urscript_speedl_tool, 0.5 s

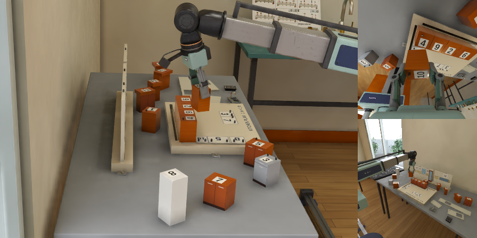R 92 552 1636, 24 97 11, -40 0 91, 49. Camera 717, 2 37 93, 100 -5 0

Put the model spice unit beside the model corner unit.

speedl(in_tool([-0.013, 0.012, 0.088, 0.13, 0.00, 0.49]), a=5)
rq_move(151)
